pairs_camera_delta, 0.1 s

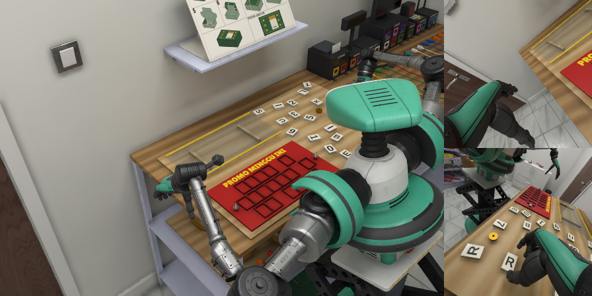R 562 -144 1761, 24 87 43, -72 46 -52, 34, tips 15 13 125, 15 80 125, 6 44 74, -10 40 66, -22 39 60. L -122 162 1289, 5 79 61, 64 45 -63, 96, tips 15 12 123, 21 -106 124, 4 -106 125, -13 -107 122, -28 -104 102. Base. Camera 1898, -5 -79 -62

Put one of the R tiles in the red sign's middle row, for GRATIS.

R: position x=+2 y=+2 z=+1 grip=+1 thumb thumb_x=+0 thumb_y=+0 thumb_z=+0 index index_x=+0 index_y=+0 index_z=+0 middle middle_x=+0 middle_y=+0 middle_z=+0 ring ring_x=+0 ring_y=+0 ring_z=+0 little little_x=+0 little_y=+0 little_z=+0 | L: position x=+0 y=+0 z=+0 | base forward=+0 left=+0 turn_left=+0.0
